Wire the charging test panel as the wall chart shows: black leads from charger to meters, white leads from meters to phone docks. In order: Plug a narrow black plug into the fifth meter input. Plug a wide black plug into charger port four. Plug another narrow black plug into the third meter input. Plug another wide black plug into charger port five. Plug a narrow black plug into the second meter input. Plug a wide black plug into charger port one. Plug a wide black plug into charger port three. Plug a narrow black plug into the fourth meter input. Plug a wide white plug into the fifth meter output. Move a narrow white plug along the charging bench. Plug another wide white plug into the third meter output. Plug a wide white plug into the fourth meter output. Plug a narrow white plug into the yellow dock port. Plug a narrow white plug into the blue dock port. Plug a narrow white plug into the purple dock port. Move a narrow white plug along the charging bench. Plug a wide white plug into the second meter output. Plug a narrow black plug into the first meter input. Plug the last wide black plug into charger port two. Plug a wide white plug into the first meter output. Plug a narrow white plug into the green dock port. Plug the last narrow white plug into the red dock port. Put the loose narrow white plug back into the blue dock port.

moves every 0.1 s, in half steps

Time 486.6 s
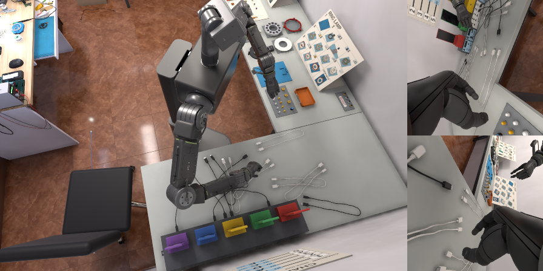C568 R566802323563576485521502598015t513520604i513559605m505536562r492534555l482532550e474732283 L593783429543590501498500600016t513481605i513441605m505464562r492466555l482467550e545722516

R469506561503430493500
R467510570505432493500
R464522578503432493500
R460540587503434493500
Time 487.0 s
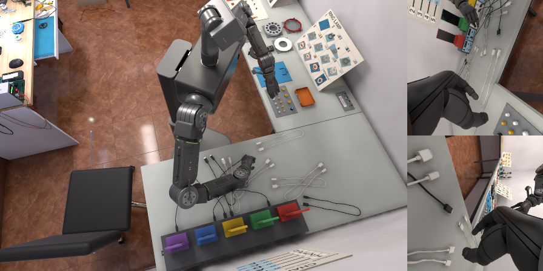C568 R560804335567573513481500598015t513520604i513559605m505536562r492534555l482532550e477736284 L593783429543590501498500600016t513481605i513441605m505464562r492466555l482467550e545722516

R461554583503438495500
R468562567503444495500
R481562540502454498500e543542530
R490562520502462498500e544536528
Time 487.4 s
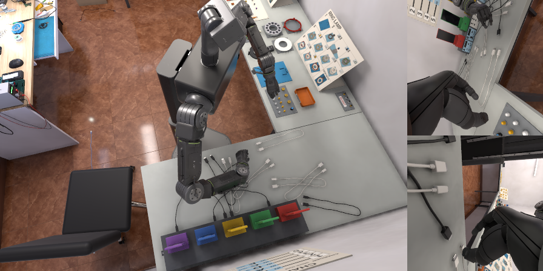C568 R555813347562571534452500588015t513520604i513559605m505536562r492534555l482532550e482745290 L593783430543590501498500600016t513481605i513441605m505464562r492466555l482467550e545722516

R495548507500472498500
R498528500
R498512500500494500500
hold
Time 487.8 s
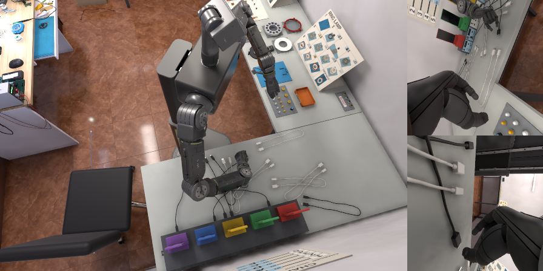C568 R554820349556570543439500579015t513520604i513559605m505536562r492534555l482532550e487748293 L593783429543590501498500600016t513481605i513441605m505464562r492466555l482467550e545722516

R498500500
hold
R500506498
R500520498498500500500
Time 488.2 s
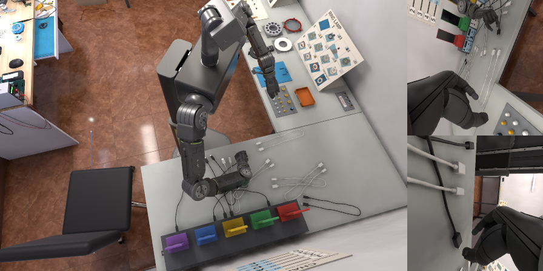C568 R554821349556570544439499579015t513520604i513559605m505536562r492534555l482532550e487748293 L593783430543590501498500600016t513481605i513441605m505464562r492466555l482467550e545722516

R500534500
R500540500
R500534500
R500520498
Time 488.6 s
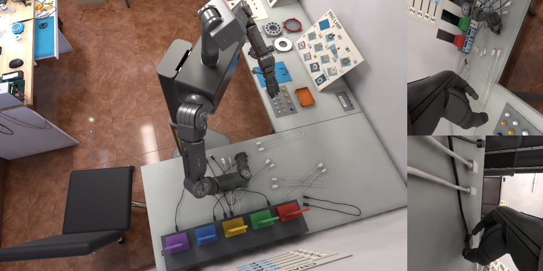C568 R555827349556571543439500579015t513520604i513559605m505536562r492534555l482532550e489751296 L593783430543590501498500600016t513481605i513441605m505464562r492466555l482467550e545722516

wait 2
Rt500502500i500497500
Rt501507499i501493499m500500498r500500498l500501499
Rt501512497i501488497m500500497l501500498
R498498500t502513497i502487497r500500497
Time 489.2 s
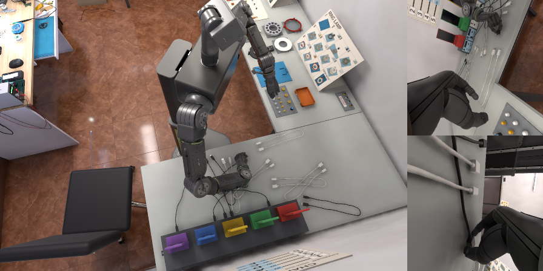C568 R555828349556571543439500579007t513526603i513554604m505536560r492534554l482533549e489752296 L593783430543590501498500600016t513481605i513441605m505464562r492466555l482467550e545722516

Rt501510497i501489497m500500497l501500498
R498496500t501505499i501495499m500500497r500500498l500500498
Rt500501500i500499500r500500498l500500498
Rm500500497r500500498l500500498
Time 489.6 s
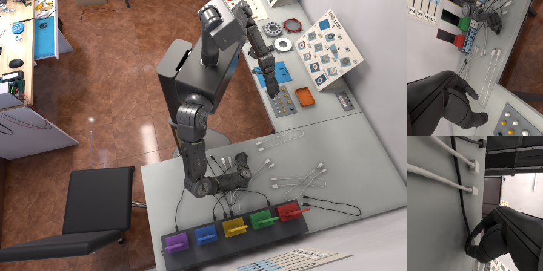C568 R555827349556571543439500579005t513527603i514553604m505536557r492534551l482533546e489751296 L593783430543590501498500600016t513481605i513441605m505464562r492466555l482467550e545722516

Rt500503500i500497500m500501498r500500498
Ri500496499r500501498l500501499
hold
Rt500505499i500495499
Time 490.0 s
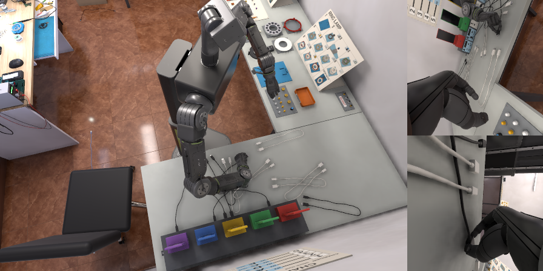C568 R555827349556571543439500579006t513526604i513553605m505537555r492535549l482533545e489751296 L593783430543590501498500600016t513481605i513441605m505464562r492466555l482467550e545722516

Rl500501500
hold
Ri501494499
hold
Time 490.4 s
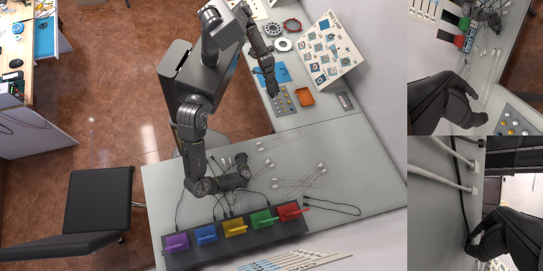C568 R555827349556571543439500579006t513527604i513553605m505537555r492535549l482534545e489751296 L593783430543590501498500600016t513481605i513441605m505464562r492466555l482467550e545722516

R499488496
R498466490
R498452480500510500500
R496456470500528500500
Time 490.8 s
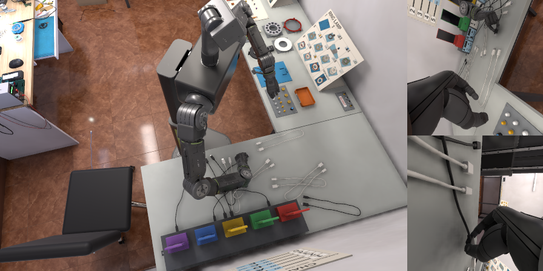C568 R555824348556571543439500579006t513527604i513553605m505537555r492535549l482534545e487749294 L593783430543590501498500600016t513481605i513441605m505464562r492466555l482467550e545722516

R497474462500548500500t500507499i501493498
R497490452500560500500t500509498i501491497m500500499r499501499l500500499e439474481
R495500444500564500500t500510497i501490496
R496504438500566498500t501511496i502489496
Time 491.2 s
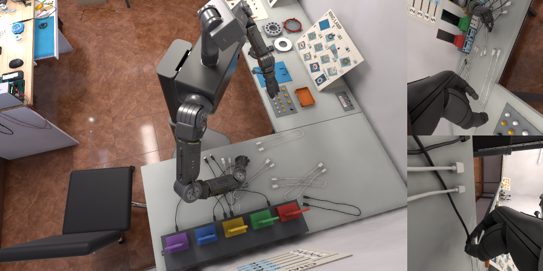C568 R555820341565571526463500593005t512527604i513552605m505537554r492535549l482534544e478745290 L593783430543590501498500600016t513481605i513441605m505464562r492466555l482467550e545722516

R496504436500566498500t501513496i502488496m500501499r500501499l500501499
R495500434500566498500t502513496i502487496
R495498434500566500500
R494494438500566500500r500500499
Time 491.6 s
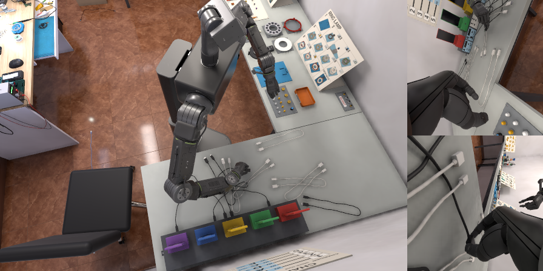C568 R555820329570571500501500600005t512528604i513552605m505538553r491536548l482535543e468742290 L593783429543590501498500600016t513481605i513441605m505464562r492466555l482467550e545722516

R495492442500568500500
R495488444500566498500
R497486442500566498500
R494484440500566498500
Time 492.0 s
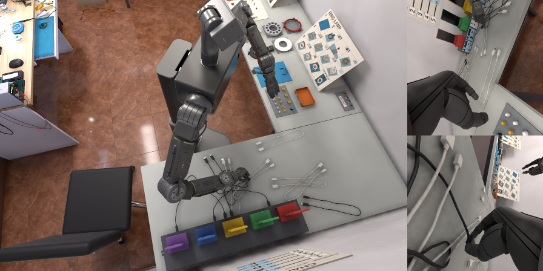C568 R554819316563571470543500590005t513528604i513552605m505538553r491536547l482535543e463739290 L593783429543590501498500600016t513481605i513441605m505464562r492466555l482467550e545722516

R494484440500566500500
R496482438498566500500
R496484438498566500500
R496484438498566500500
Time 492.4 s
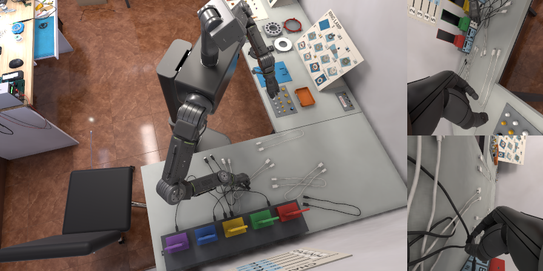C568 R553816306549571450571500570005t513528604i513552605m505538553r491536547l482535543e463736288 L593783429543590501498500600016t513481605i513441605m505464562r492466555l482467550e545722516

R498488439500564500500
R501492443500558500500e503520514
R503502444498546500500e505524515
R505512444498534500500e509522513
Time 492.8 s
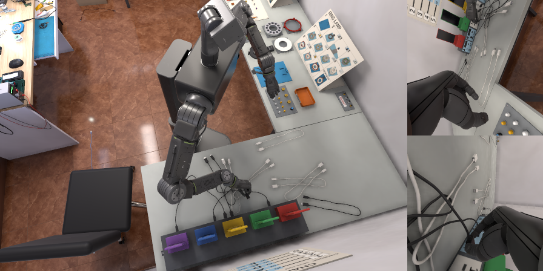C568 R552815294526571435593500537005t513528604i513552605m505538553r491536547l482535543e464739289 L593783429543590501498500600016t513481605i513441605m505464562r492466555l482467550e545722516

R510520445498522498500
R512524447500518498500t501511497i502489497
R510520459500512500500t500509497i501490497
R506512476t500508498i501492498
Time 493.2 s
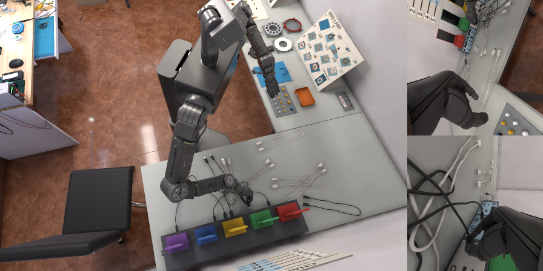C568 R554819285518571432597500526005t513528604i513552605m505538553r491536547l482535543e466742291 L593783429543590501498500600016t513481605i513441605m505464562r492466555l482467550e545722516

Rt500506498i501493498
Rt500505498i501494498m500499501r500500501
Rl501499501
Rm500499502
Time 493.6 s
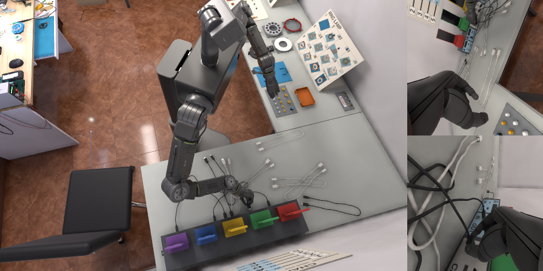C568 R554819284517571432597500525006t512527604i513552605m505537554r492536548l482535543e467742291 L593783429543590501498500600016t513481605i513441605m505464562r492466555l482467550e545722516

Rt501506499i501495499r500499501
R502502498502500498500
R504502497503498495500
R504502497
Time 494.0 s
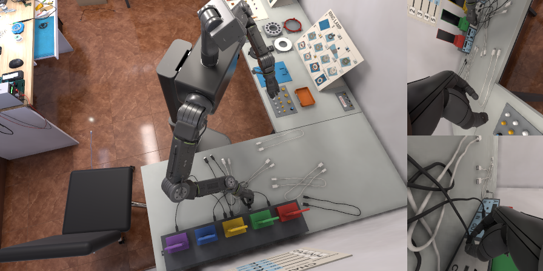C568 R555820283519572433597499525005t512527604i513553605m505537555r492535549l482534544e467742291 L593783429543590501498500600016t513481605i513441605m505464562r492466555l482467550e545722516

hold
R501500496
R503502493
R506502491
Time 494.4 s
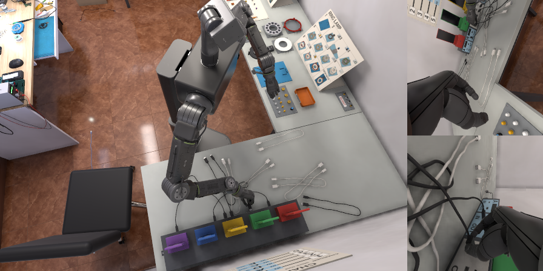C568 R555820282519572433597498526005t512527604i513553605m505537555r492535549l482534544e467742291 L593783429543590501498500600016t513481605i513441605m505464562r492466555l482467550e545722516

R506502491
R504500491
R502498491
hold
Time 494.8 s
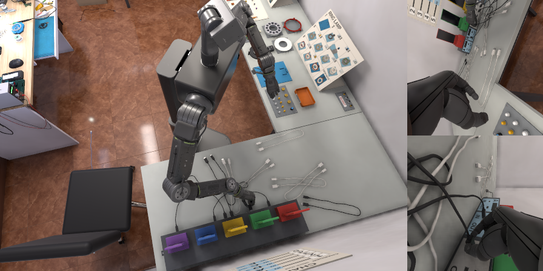C568 R556820281519572433597498526005t513527604i513553605m505537555r492535549l482534544e468743291 L593783430543590501498500600016t513481605i513441605m505464562r492466555l482467550e545722516

Rt500507498i501492498
Rt500508497i501491497m500500499r500501499
Rt500510497i501490497m500501499l500501499
Rt500511496i501489496m500501498
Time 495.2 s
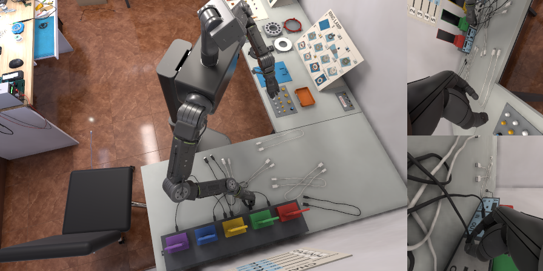C568 R556820281519572433597498526005t513527604i513552605m505537554r492536548l482535543e468743291 L593783430543590501498500600016t513481605i513441605m505464562r492466555l482467550e545722516

Rt500515495i502485495
R497500496t502526489i505475488m500500501
R497498496t504534481i507467480m500500501
Rt504534481
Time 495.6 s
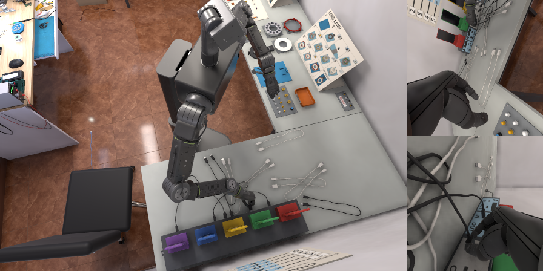C568 R556820281519572433597498526003t513529604i513552605m505538554r492536548l482535543e468743291 L593783430543590501498500600016t513481605i513441605m505464562r492466555l482467550e545722516

R497498494t504534481i507467480m500500499
Rr500500499
R498500492498498500500i507466479
R500500492498498502500
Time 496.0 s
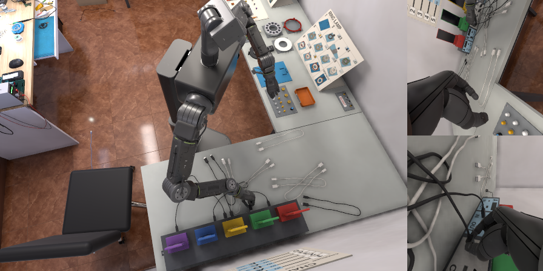C568 R556820281520572433596498526003t514529604i513552605m506538553r492536547l482535543e467742291 L593783430543590501498500600016t513481605i513441605m505464562r492466555l482467550e545722516

R500500490
R499498486499498504500
R499500484499496504500
R501500484499496504500
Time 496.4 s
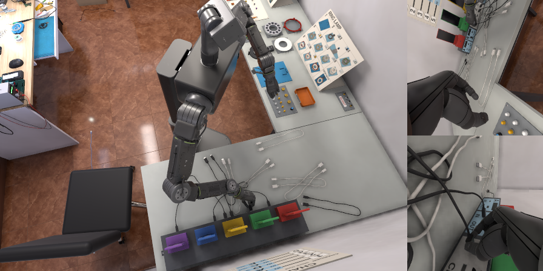C568 R556820280519572433596501528003t514529604i513552605m506538553r492536547l482535543e468741290 L593783430543590501498500600016t513481605i513441605m505464562r492466555l482467550e545722516

R502500481499496504500
R502500479498496502500
R502500477498496502500
R500502482498498502500
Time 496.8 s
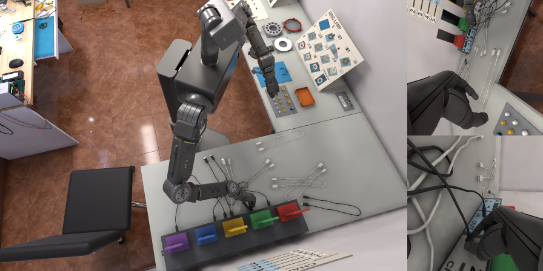C568 R557819279520572434595502531003t515529604i513552605m506538553r492536547l482535543e469740289 L593783430543590501498500600016t513481605i513441605m505464562r492466555l482467550e545722516

hold
Rt501533481
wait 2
R498500492
R499500496t500533481
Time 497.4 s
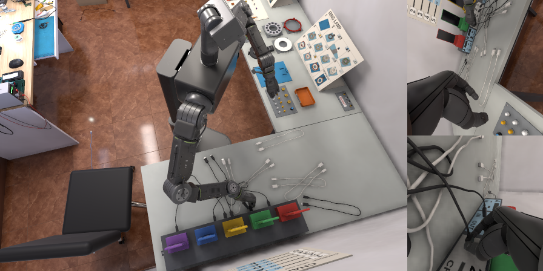C568 R557819279520572434595503531003t516529604i513552605m506538553r492536547l482535543e469740288 L593783430543590501498500600016t513481605i513441605m505464562r492466555l482467550e545722516

R498500502
R497498507
hold
hold
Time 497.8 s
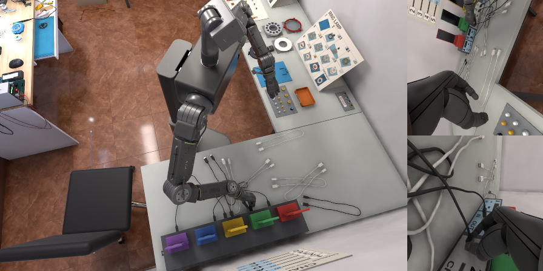C568 R557819279519572433595503531003t514529604i513552605m506538553r492536547l482535543e469740289 L593783429543590501498500600016t513481605i513441605m505464562r492466555l482467550e545722516

R498498502t501530484i507468482
Rt499523490i505474488m500500499r500501499l500500499
R498498502t498517494i504481492
Rt498512496i502487495
Rt500504499i500495499r500499500l500500501
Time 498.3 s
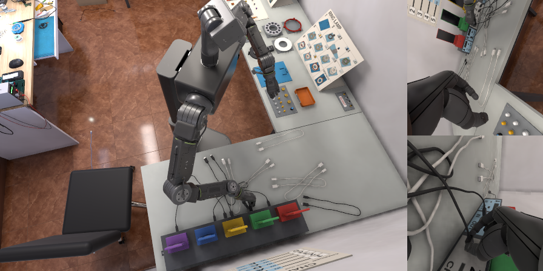C568 R557819279519572433595503530004t513528604i518552605m506538552r492537546l482535542e469740289 L593783429543590501498500600016t513481605i513441605m505464562r492466555l482467550e545722516

Rt500501500i496500500m500500501r500499501
Rt500500499i498501500
Rt500499499i499501499
Rt500499499i499502499
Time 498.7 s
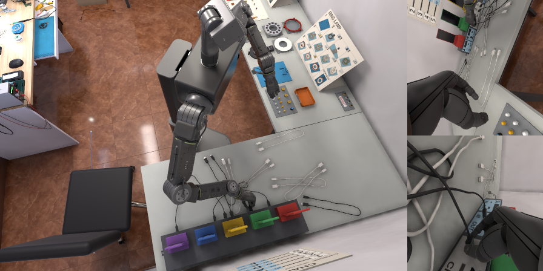C568 R557819280519572433595503531008t513526604i513554605m506538553r492536547l482535543e469740289 L593783429543590501498500600016t513481605i513441605m505464562r492466555l482467550e545722516

Rt500494500i500506500m500500501r500500501l500500501
Rt500493500i500506500m500500503r500500503l500500502
Rt500495500i500504500m500500505r500499503l500499503
Rt500498500i500501500m500500505r500498505l501498505
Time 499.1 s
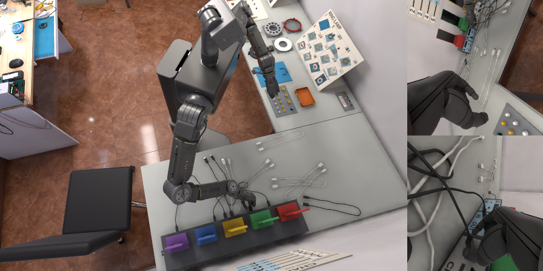C568 R557819280519572433595503531016t513520604i513560605m506537557r492535550l481535545e469740289 L593783429543590501498500600016t513481605i513441605m505464562r492466555l482467550e545722516

Ri500499500m500500505r500499504
Rt500500501m500499504r500499504
R496496503m500499503
R493480518m500500502l500500501
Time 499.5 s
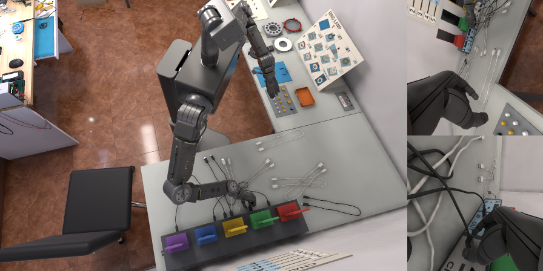C568 R557819280519572433595503531016t513520604i513559605m506537561r492534554l482533549e469740289 L593783429543590501498500600016t513481605i513441605m505464562r492466555l482467550e545722516

R486460533500498500500m500500501r500500501
R474438546504492501500
R462424544511486502500
R442408536520474506500
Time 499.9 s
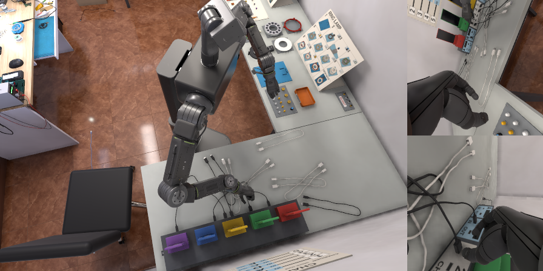C568 R552809287522574437593503535015t513520605i513559605m506537562r492534555l482533550e465733285 L593783429543590501498500600016t513481605i513441605m505464562r492466555l482467550e545722516

R428398526528464509500
R418390520533458514500
R416390518536456515500
R426402518532460516500
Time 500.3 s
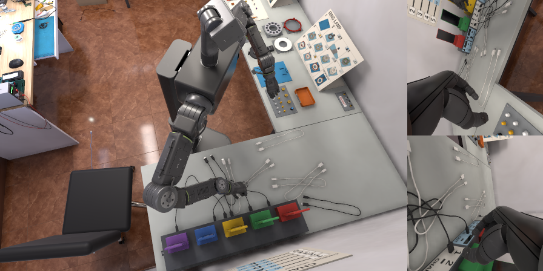C568 R539791291529586457582501557015t513520605i513559605m506537562r492534555l482533550e459705278 L593783429543590501498500600016t513481605i513441605m505464562r492466555l482467550e545722516

R440422516525468513500
R461452510514480509500
hold
hold
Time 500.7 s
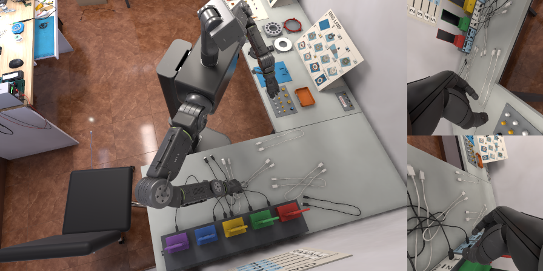C568 R533783293529590468575500566015t513520605i513559605m506537562r492534555l482533550e457688278 L593783430543590501498500600016t513481605i513441605m505464562r492466555l482467550e545722516

hold
hold
R498498500
R498488502e508484498 L498490502e500490500
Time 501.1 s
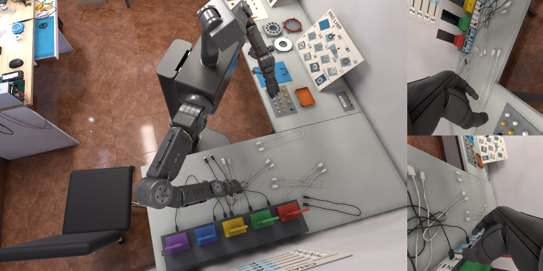C568 R533783293528590468575500566015t513520605i513559605m506537562r492534555l482533550e457688278 L593783429543590501498500600016t513481605i513441605m505464562r492466555l482467550e545722516

R498472500e508468498 L498474502e500474500
R498454502e506450499 L498454500e500456500
R498440500e500440500 L498440500e500444502
R498438500e500438500 L498436500e502440502
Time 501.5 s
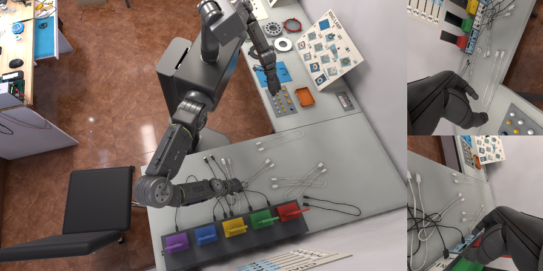C568 R533775293528590468575500566015t513520605i513559605m506537562r492534555l482533550e458680278 L593775429543590501498500600016t513481605i513441605m505464562r492466555l482467550e545716516

R498440500e500442500 L498440502e500442502
R498446500e500448500 L498446502e500446500
R498454502e500456498 L500454500e498452498
R500470500 L500470500e498466498
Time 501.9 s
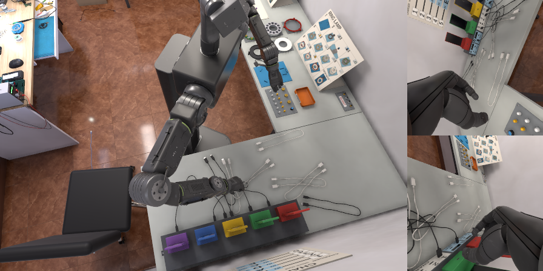C568 R533766293529590468575500566015t513520605i513559605m506537562r492534555l482533550e458671278 L593766429543590501498500600016t513481605i513441605m505464562r492466555l482467550e545706516

hold
hold
R498498502 L498498500
hold
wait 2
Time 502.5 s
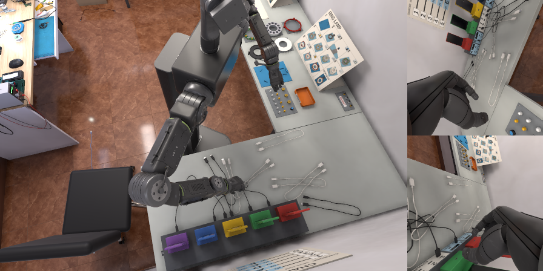C568 R533765293529590468575500566015t513520605i513559605m506537562r492534555l482533550e458669278 L593765429543590501498500600016t513481605i513441605m505464562r492466555l482467550e545704516

B500500499
B500500495
B499500490
B499500485
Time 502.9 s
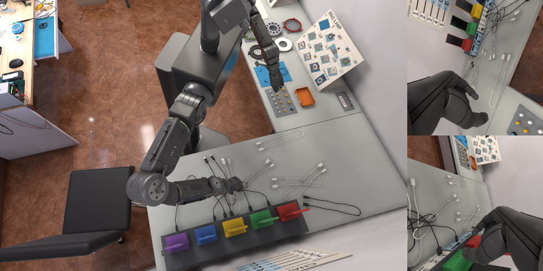C568 R531765292528590467576500565015t513520605i513559605m506537562r492534555l482533550e456669279 L594765428543590500499500600016t513481605i513441605m505464562r492466555l482467550e546704515

B499500480
B499500474
B498500469
B498500465
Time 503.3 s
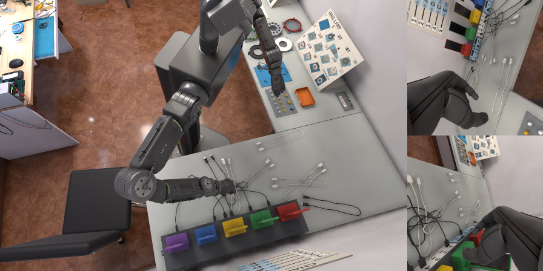C568 R522765290525590465581500559015t513520605i513559605m506537562r492534555l482533550e447669282 L594765420543590497507500600016t513481605i513441605m505464562r492466555l482467550e553704512

B497499460
B497499455
B497500451
B497500447
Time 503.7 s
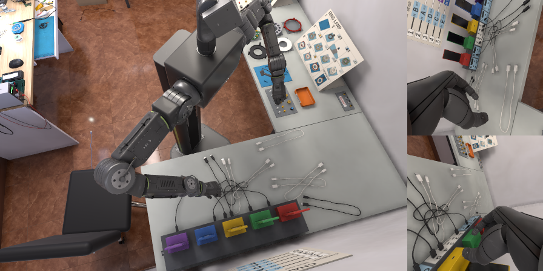C568 R505765287521590462588500548015t513520605i513559605m506537562r492534555l482533550e431669288 L594765407542590492520500598016t513481605i513441605m505464562r492466555l482467550e565704503

B497500443
B496500439
B496500435
B496499431
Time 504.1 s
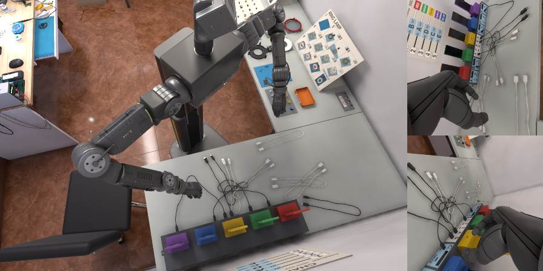C568 R483765287514590459595500531015t513520605i513559605m506537562r492534555l482533550e411669301 L592765389540590484537500593016t513481605i513441605m505464562r492466555l482467550e579704490

B496500428
B495500425
B495500422
B496499419
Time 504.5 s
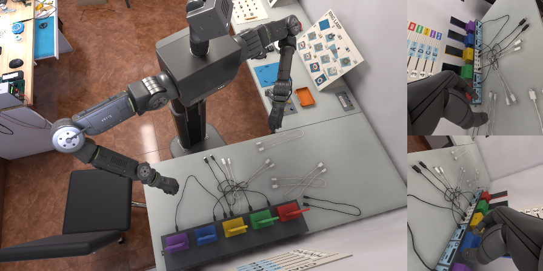C568 R456765292505590457599500510015t513520605i513559605m506537562r492534555l482533550e389669321 L584765368536590476556500583016t513481605i513441605m505464562r492466555l482467550e593704470

B495500417
B495500415
B495500413
B495500411
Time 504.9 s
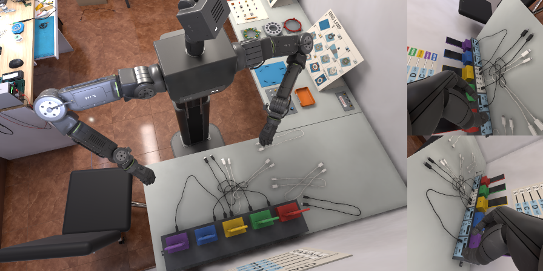C568 R428765304494590458599500486015t513520605i513559605m506537562r492534555l482533550e370669348 L571765347529590468574500567016t513481605i513441605m505464562r492466555l482467550e604704444

B494500410
B494500409
B495499408
B495500407
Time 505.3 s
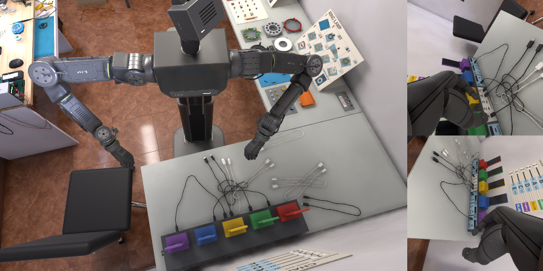C568 R402765325484590460592500461015t513520605i513559605m506537562r492534555l482533550e357669382 L551765330520590462589500545016t513481605i513441605m505464562r492466555l482467550e608704415

B495500407
B494500407
B494499407
B494500408
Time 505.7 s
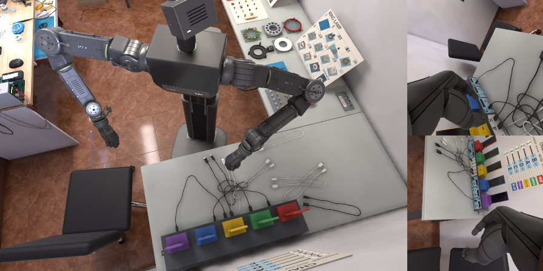C568 R382765351474590466579500438015t513520605i513559605m506537562r492534555l482533550e354669419 L527765317509590458598500521016t513481605i513441605m505464562r492466555l482467550e605704384

B495500409
B495500410
B495500411
B495500413
